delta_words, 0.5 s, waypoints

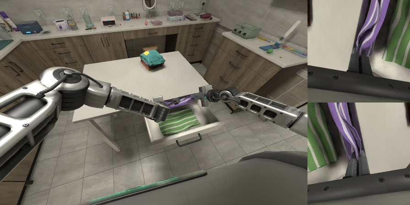R 247 486 425, -42 72 56, -21 -68 71, 3. L 34 486 362, 4 72 70, 21 68 -71, 3. Base. Head -12 52. Camera 1345, 0 79 62, 100 0 0

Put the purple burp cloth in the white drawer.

R right 11 down 54 near 40 tipnear 8 tipright 2 close 3 L right 10 down 55 near 40 tipnear 8 tipright 3 close 3 E500500
